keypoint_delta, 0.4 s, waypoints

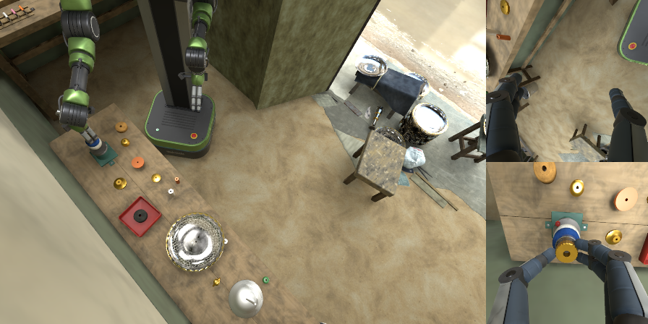R -551 1045 550, 0 100 -1, 80 -1 -60, 27, tips 0 -24 144, 12 19 146, -12 20 146. L -115 1068 776, -2 90 -43, 4 43 90, 126, tips 0 75 145, 12 -74 147, -12 -74 147. Base. Camera 1226, 8 91 40, 100 -9 0

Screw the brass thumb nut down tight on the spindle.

R500500500484500468517501537t500497500i500504500m500504500 L500500500 B500500500
